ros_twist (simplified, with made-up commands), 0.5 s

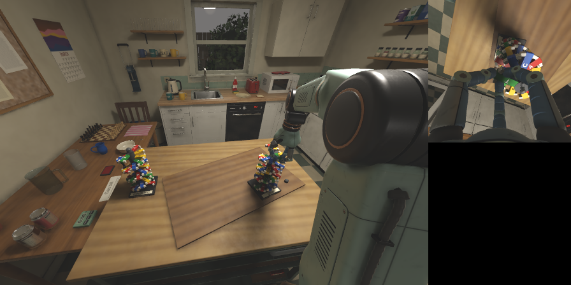R 353 -280 1169, 0 0 -100, 95 -31 0, 14, tips 0 -15 144, 13 7 144, -13 7 144. Base. Head -25 35. Camera 50 173 1573, 75 -35 -57, -42 -91 0

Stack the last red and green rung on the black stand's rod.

twist: {linear: {x: 0.000, y: 0.000, z: -0.004}, angular: {x: 0.00, y: 0.00, z: 0.00}}
gripper: {position: 0.020}
thumb: {thumb_x: 0.000, thumb_y: -0.042, thumb_z: 0.022}
index: {index_x: 0.053, index_y: 0.030, index_z: 0.034}
middle: {middle_x: -0.054, middle_y: 0.031, middle_z: 0.036}
cmd_vel: {linear: {x: 0.000, y: 0.000}, angular: {z: 0.000}}
head: {pan: 0.00, tilt: 0.00}
